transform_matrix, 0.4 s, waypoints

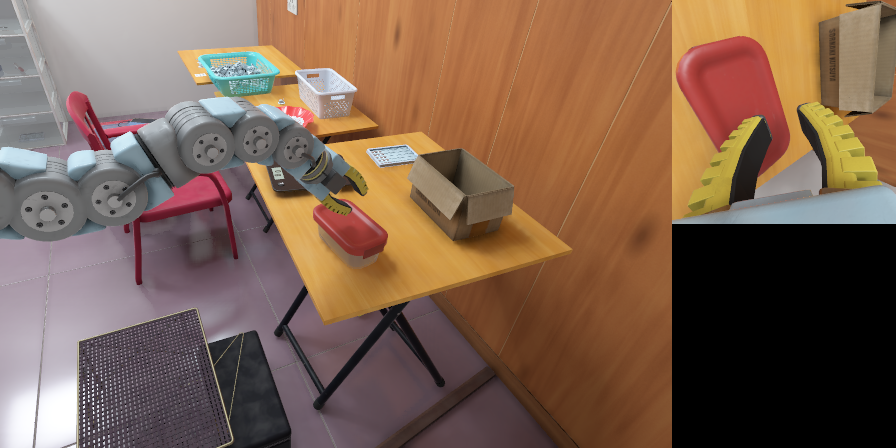R 785 54 122, 68 10 -73, 72 11 68, 30. Camera 436 -535 574, 38 70 -60, 90 -43 6
matrix: -0.149 0.720 0.677 0.785 0.989 0.112 0.099 0.054 -0.004 0.685 -0.729 0.122; gripper: 0.030

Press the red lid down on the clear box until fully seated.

matrix: -0.147 0.656 0.740 0.736 0.989 0.100 0.108 0.047 -0.003 0.748 -0.663 0.175; gripper: 0.092
